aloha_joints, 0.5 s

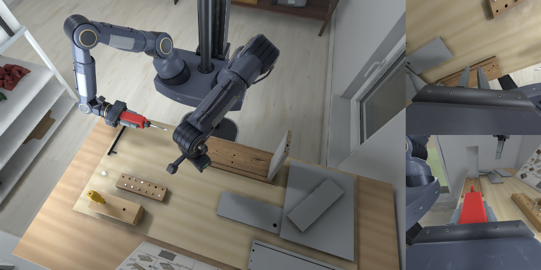R joints 17 46 -21 103 56 89 19, 401 -180 136, -1 98 -19, 100 1 2, 42. L joints -7 42 11 70 -27 81 -7, 543 148 210, -10 4 -99, -52 -86 1, 18. Torso joints 559. Base. Camera 856 279 988, -48 -17 -86, -30 95 -2
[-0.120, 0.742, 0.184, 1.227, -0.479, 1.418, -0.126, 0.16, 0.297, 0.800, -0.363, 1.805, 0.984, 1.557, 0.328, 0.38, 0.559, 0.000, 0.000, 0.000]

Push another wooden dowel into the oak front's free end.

[-0.135, 0.833, 0.248, 1.165, -0.546, 1.414, -0.430, 0.16, 0.298, 0.800, -0.363, 1.805, 0.984, 1.559, 0.328, 0.29, 0.560, 0.000, 0.000, 0.000]
